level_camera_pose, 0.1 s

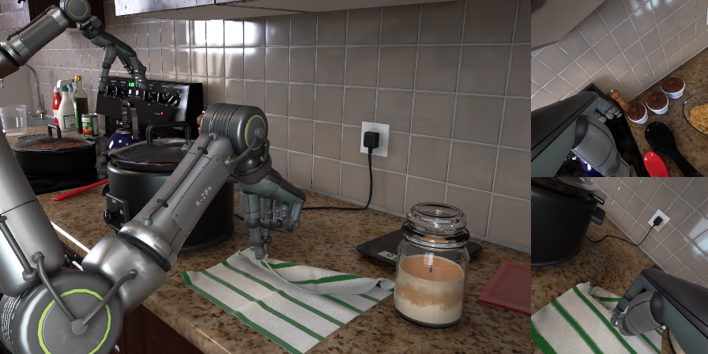R -4 330 754, -3 100 -5, 55 6 84, 0, tips 18 46 149, 19 63 150, 8 53 75, -12 49 68, -26 49 61. L -431 96 1428, 0 100 0, -74 0 -68, 114, tips 18 13 147, 25 -124 148, 5 -124 149, -15 -125 145, -33 -123 122. Camera 403, 0 26 97, 100 0 0
R499583439497600495555506584000t500500500i500500500m500500500r500500500l500500500 L392524607500600500426500432114t500500500i500500500m500500500r500500500l500500500

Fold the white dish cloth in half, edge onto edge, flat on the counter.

Rt501516495i502486495r500501499l501500500
